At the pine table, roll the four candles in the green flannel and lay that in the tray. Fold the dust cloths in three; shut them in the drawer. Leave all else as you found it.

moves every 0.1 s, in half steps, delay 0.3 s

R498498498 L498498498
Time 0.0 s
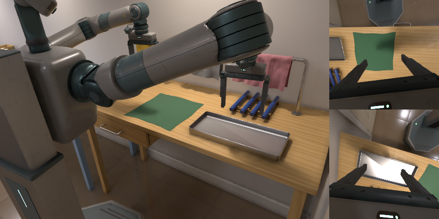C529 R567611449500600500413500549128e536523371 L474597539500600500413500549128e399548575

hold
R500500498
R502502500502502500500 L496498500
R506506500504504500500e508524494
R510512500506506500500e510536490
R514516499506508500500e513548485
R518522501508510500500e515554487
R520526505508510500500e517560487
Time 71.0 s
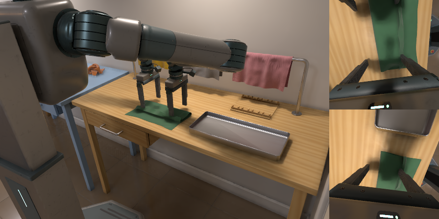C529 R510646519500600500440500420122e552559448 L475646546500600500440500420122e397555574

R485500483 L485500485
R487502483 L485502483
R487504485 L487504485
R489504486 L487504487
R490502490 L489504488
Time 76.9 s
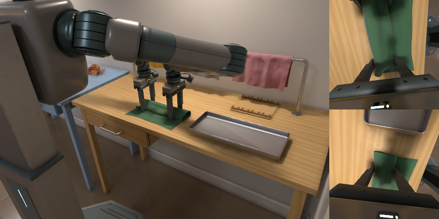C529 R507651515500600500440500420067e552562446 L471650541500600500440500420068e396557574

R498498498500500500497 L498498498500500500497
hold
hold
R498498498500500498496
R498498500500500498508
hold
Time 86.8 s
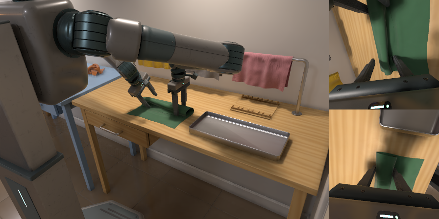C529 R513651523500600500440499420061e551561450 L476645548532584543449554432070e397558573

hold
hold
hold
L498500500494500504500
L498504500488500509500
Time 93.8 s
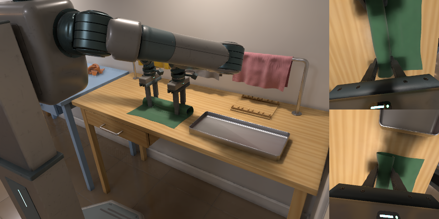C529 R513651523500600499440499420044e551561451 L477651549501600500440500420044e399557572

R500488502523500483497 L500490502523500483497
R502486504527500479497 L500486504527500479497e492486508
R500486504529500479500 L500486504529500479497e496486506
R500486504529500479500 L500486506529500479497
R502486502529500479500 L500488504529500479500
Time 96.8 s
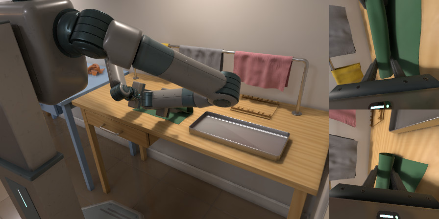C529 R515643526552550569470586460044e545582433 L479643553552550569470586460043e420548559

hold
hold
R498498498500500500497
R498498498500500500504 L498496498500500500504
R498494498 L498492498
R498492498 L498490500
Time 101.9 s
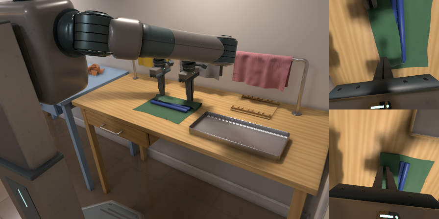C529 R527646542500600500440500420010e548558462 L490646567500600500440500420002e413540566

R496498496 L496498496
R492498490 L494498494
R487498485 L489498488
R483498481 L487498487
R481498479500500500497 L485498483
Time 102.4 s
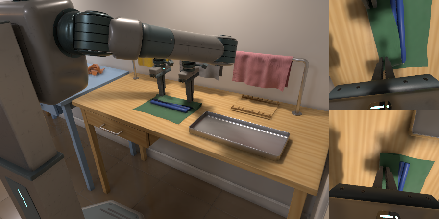C529 R527646542500600500440500420010e548558462 L490646566500600500440500420007e413541567

R481498477 L485498483
R481498477500500500506 L485498483
R481498477e504496494 L485498483
R481498479 L485498483
R481498479498500500497 L485498483
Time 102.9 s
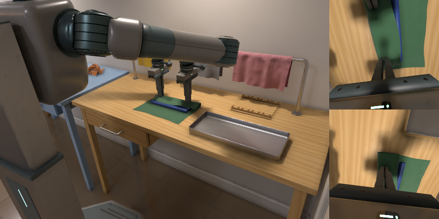C529 R524646538500600500440500420004e549558460 L488646564500600500440500420007e412539568

R483498477 L485498483
R483498477 L485498483
R483498477500500500508 L485498483
R481498477 L485498483
R481498477 L485498483
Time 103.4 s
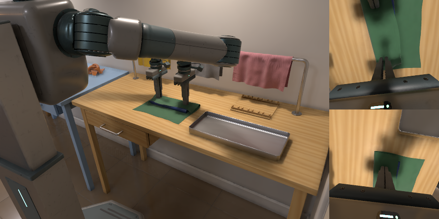C529 R521646534500600500440500420001e550557457 L485646560500600500440500420007e411538569

R479498477500500500497 L485498483e500490500
R481498479 L485498483e500490500
R481498479500500500508 L485498483e500492500
R485498481 L485498485e496500502
R487498485 L489498486
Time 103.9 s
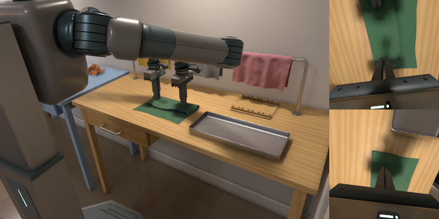C529 R518646529500600500440500420001e551558454 L483646557500600500440500420007e410537570

R492498490500500500497 L492498492
hold
R496498498500500500505
hold
hold
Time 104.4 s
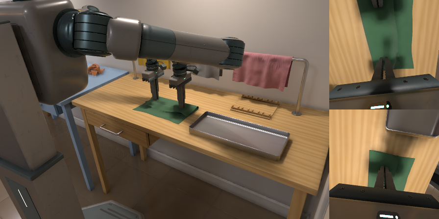C529 R515646526500600500440500420001e552558452 L481646554500600500440500420007e409535570

hold
hold
R496490502 L498490500
R494484504 L498484500
R492476508 L500476500
R492476506 L498476500
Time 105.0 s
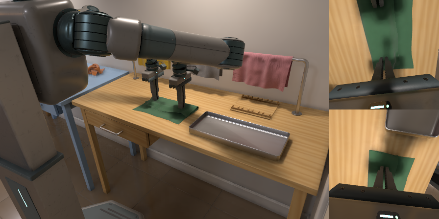C529 R515646526500600500440500420007e552558452 L481646554500600500440500420007e409535570

R494482506 L498482500
hold
hold
hold
hold
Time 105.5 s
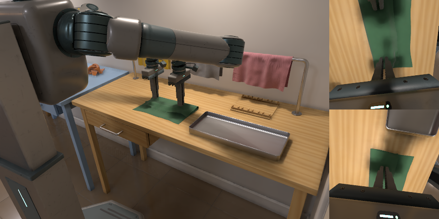C529 R514643527500600500440500420007e552557453 L481643555500600500440500420007e409532571

R498496498
Re500502504 L498496498e502504500
Re502506504 Le500506500
R498496498e502512504 Le498510502
Re502516502 Le496514502
Re504520502 L496496500e496516502
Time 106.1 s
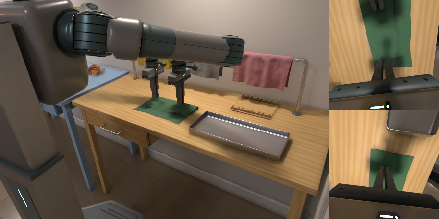C529 R514642527500600500440500420007e552556453 L481642555500600500440500420007e409532571

R498496500e504524504 Le494518504
Re504528504 Le494520504
Re504528504 Le494522502
Re504528502 Le494522502
Re504528504 Le496524500
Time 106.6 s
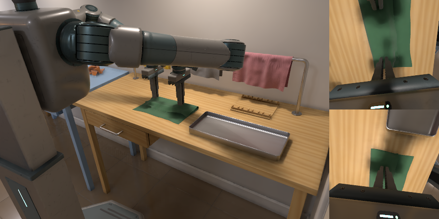C529 R514642527500600500440500420007e553559453 L481643554500600500440500420007e408534571

Re504528504 Le496522500
R498498498e502526504 L498498498e496522500
Re502524504 Le496520500
Re500520504 Le498518500
Re500516504 Le498518500
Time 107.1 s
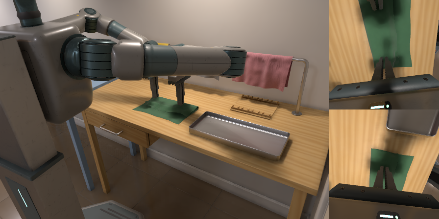C529 R514642527500600500440500420007e554565453 L481642554500600500440500420007e406538572

R498500500 L498500500
R498500500 L498500500
hold
hold
R490498506502500502540 L498498498500500498540
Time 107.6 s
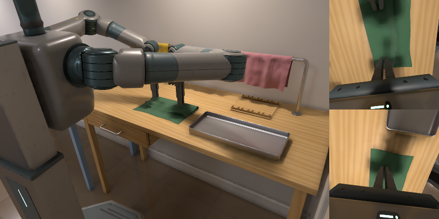C529 R514642527500600500440500420007e555569453 L481642554500600500440500420007e405540572

R483498513504500504540 L498498500498500494540
R473498523506500510540 L498498500494500490540
R465500532509500512540 L498498500491500486540
R460500536511500514540 L500500498489500486540
R458500536511500514540 L500500500489500486540
R462502534511500514539 L500504498489500486537
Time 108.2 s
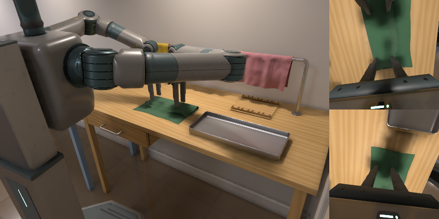C529 R513642529498600502440500420047e554569454 L481642555502600499440500420049e403541573

R465508532509500512500 L500508500489500486500
R477516521506500508500 L498516498
R486524511 L498524500
R494528502502500502500 L498528498
R498528498 L498530498
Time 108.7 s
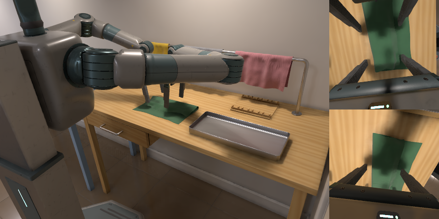C529 R505643537488599509440500420126e553572456 L482643554512599491440500420126e396544578

R498524498 L498524498
R498518498 L498520500
R498510500
hold
hold
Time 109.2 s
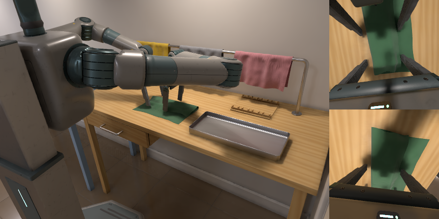C529 R504649538486599510440500420126e552576456 L482649555514599490440500420126e396549578

hold
R496498498500500500497 L498498498500500500497
hold
R498498498500500500497 L496498498500500500497
R498498500500500500497
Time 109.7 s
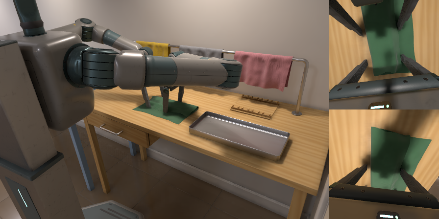C529 R504650538486599510440500420126e552577456 L482650555514598490440500420126e396550578

R498498500500500500497 L496498500500500500497
R498498500500500500497 L498498500
R498498498500500500497 L498498500500500500497
R498498498500500500497
R498498498500500500497 L498498498500500500497
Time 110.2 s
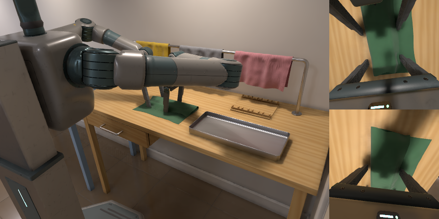C529 R504650538486598510440500420117e552577456 L482650555514599489440500420117e396550578

R498498500500500498497
R498498500500500498497 L498498498500500498497
R496498500500500500497
R496498498500500500497 L498498500500500500497
R496498498500500500497 L498498500500500500500
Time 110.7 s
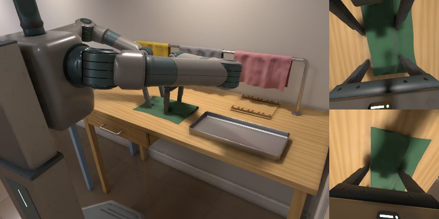C529 R504650538486599510440500420110e552577456 L482650555513599489440500420108e396550578

R498498498500500500497 L498498498500500500497
R498498500500500500497
R498498500500500500497 L496498500500500500497
R498498500500500500497
R498498500500500500497 L498498500500500500497
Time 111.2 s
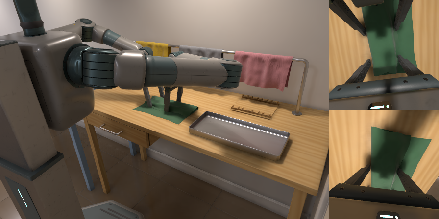C529 R504650538486599510440500420102e552577456 L482650555514598489440500420102e396550578

R498498498500500500497
R498498498502500500497 L498498498502500500497
R498498498502500498497
R498498500500500498497 L498498498500500500497
R498498500500500500497
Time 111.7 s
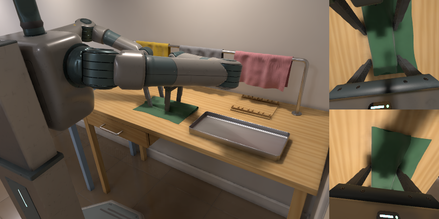C529 R504650538486598510440499420095e552577456 L482650555514598489440499420093e396550578

R498498500500500500497 L498498500500500498497
R498498500500500500497
R498496498500500500497 L496498500500500500497
L496498498500500500500
R498498498500500500497 L496498498500500500497
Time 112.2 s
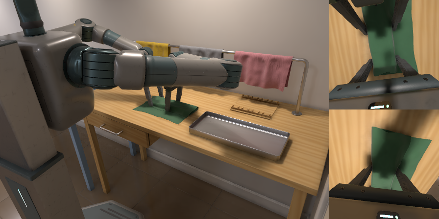C529 R504651538486598510440500420088e552577456 L482650555514598489440500420087e396550578

hold
hold
hold
R498500500500500500496 L498502500500500500496
R498504500 L498504500
R496504500500500500496 L498506498500500500496
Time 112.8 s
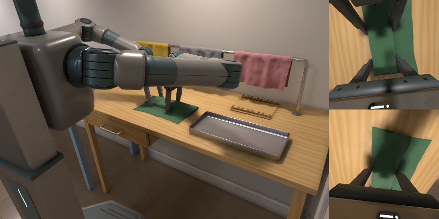C529 R504650538486598510440500420085e552577456 L482650555514598490440500420085e396550578

L498502498500500500500
R496500498500500498496 L498500498500500500496
hold
R498500500500500500496 L498498500500500500496
hold
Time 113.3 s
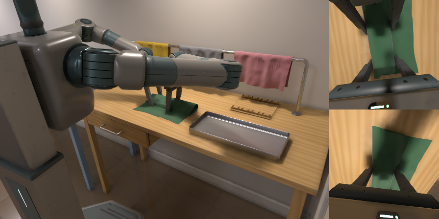C529 R504651538486598510440500420077e552577456 L482651555514598490440500420077e396550578

R498498500500500500496 L498498500500500500496
hold
R498498500500500498496 L498498500500500500496
hold
R498498500502500500496 L498500500500500498496
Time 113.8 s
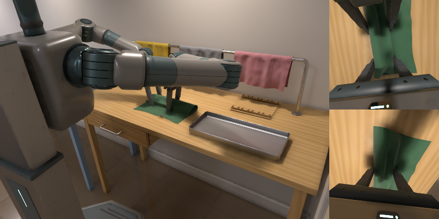C529 R504651538486598510440499420066e552577456 L481651555513599489440500420065e396550578

hold
R498500498502500500496 L498498500500500498496
hold
R498500500500500500496 L498498500502500500496
hold
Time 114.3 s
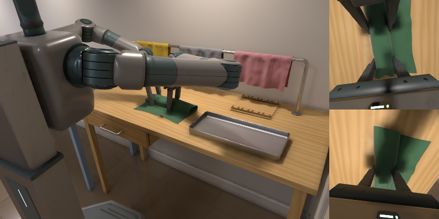C529 R504651538486598510440500420058e552577456 L482651555514598489440500420057e396550578

R498498500500500500496 L498498498500500500496
L498500498500500500500
R498498500500500498496 L498500498500500500496
hold
R498498498500500500497
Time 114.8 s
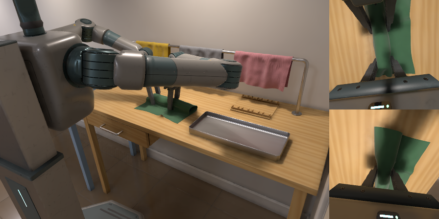C529 R504651538486598510440500420047e552577456 L482651555514599490440500420046e396550578

hold
R498500500500500500497 L498500500500500500497
hold
hold
hold
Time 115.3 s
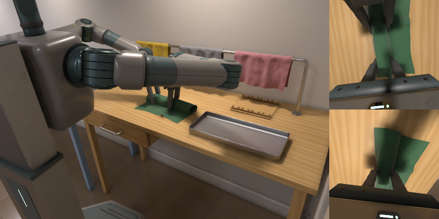C529 R504651538486598510440500420044e552577456 L482651555514599490440500420044e396550578

hold
hold
hold
hold
hold
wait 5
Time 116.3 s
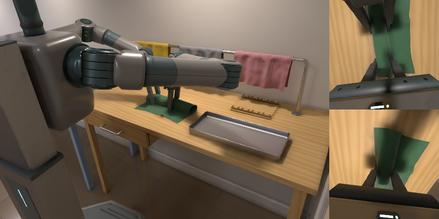C529 R504651538486599510440500420044e552577456 L482651555514599490440500420044e396550578

hold
hold
hold
hold
hold
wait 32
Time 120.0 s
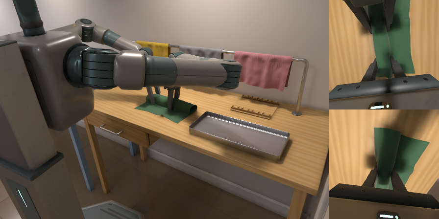C529 R504651538486599510440500420044e552577456 L482651555514599490440500420044e396550578

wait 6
L498496498500500500528
L498494498
hold
L498494500
hold
hold
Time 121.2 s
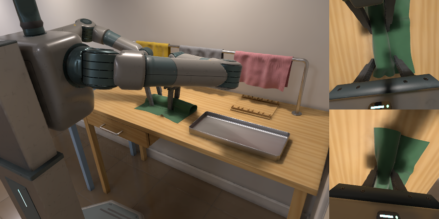C529 R504651538486599510440500420044e552577456 L482651555513599490440500420071e396550578

hold
hold
hold
hold
R498496500506500496500 L498496498498500500500
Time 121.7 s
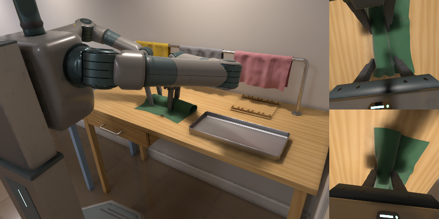C529 R504651538486599510440500420044e552577456 L482650555513599490440500420071e396550578

R498494500512500491500 L498494498494500502500
R500490502519498485500 L496492498490500506500
R502486504527500479500 L496490496486500511500
R502482504531500476500e509496476 L496488494484500511500
R500482504533500476500 L500488494485500513500
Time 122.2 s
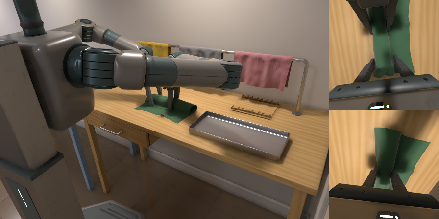C529 R504651538489598514440504420044e552577455 L482650555513598488440498420071e396550578

R500480504533500476500 L500488492484500511500
R502482504531500476500 L502488492485500513500
R500484504531500476500 L504488490484500511500
R500484504533500474500 L506488490484500511500
R500486504533500474500 L507490488484500511500
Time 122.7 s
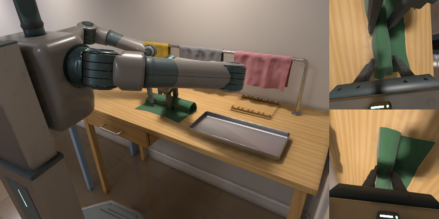C529 R505648539505594535443531424044e554577450 L482648554504597477441484421071e398553577

R500484504533500476500 L511490485485500513500
R502484504531500476500 L515490481485500513500
R502484504533500476500 L517492479485500513500
R500488502533500474500 L521492475484500511500
R498488502533500476500 L525494475484500511500
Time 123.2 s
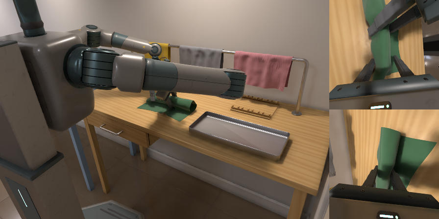C529 R505646540520581555451557434044e553583446 L484646551496594466443470424071e404557574

R500488502533500474500 L527492473484500511500
R500488504531500476500 L527494473484500511500
R500492502527500479500 L521496477486500511500
R498492502521500483500e492524492 L517496481490500508500
R498494500514500489500
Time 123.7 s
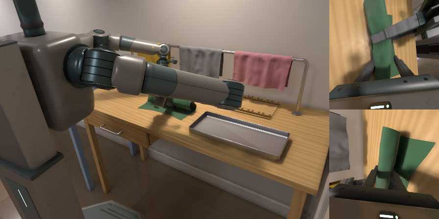C529 R506643541533562572462578450044e551591443 L489645547488589455446456428071e414563566

hold
hold
hold
hold
hold
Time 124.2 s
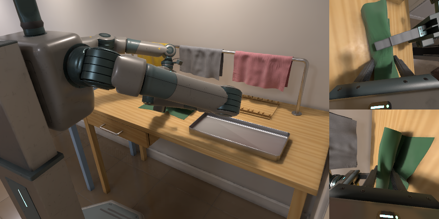C529 R506643541538549578470587460043e549597441 L492645544484585450448450431072e422566559

L498496498500500500496
hold
L498496498500500498496
L496498498
L496498498500500500496
hold
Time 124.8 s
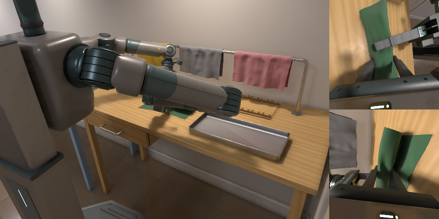C529 R506643541538549578470587460043e549597441 L492644544484585451448450431068e422566559

L496498498500500500496
L496498498
L496498498500500500496
hold
L496498498498500500496
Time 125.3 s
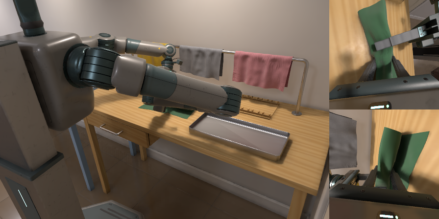C529 R506643541538550578470586460043e549597441 L492644544484585451448450431056e422566559

hold
L496498496500500500496
L496498496500500500500
L496498496500500500497
hold
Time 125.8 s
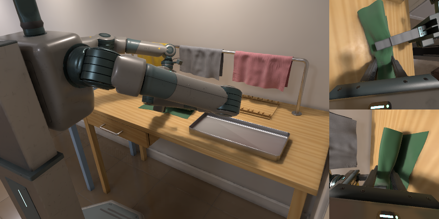C529 R506643541538550578470586460043e549597441 L492644544484585450448450431048e422566559

hold
hold
hold
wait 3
R498496502502500500513
R498494502
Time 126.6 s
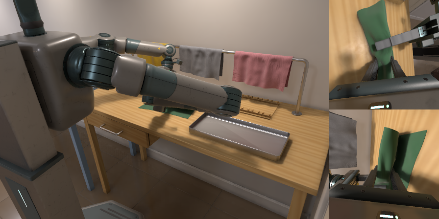C529 R506643541538550578470586459044e549597441 L492644544484585450449450430044e422566559

hold
R498496500500500500500
R496494492496500502500
R491488484490500506500
R489486479488500509500
R487484479486500511500
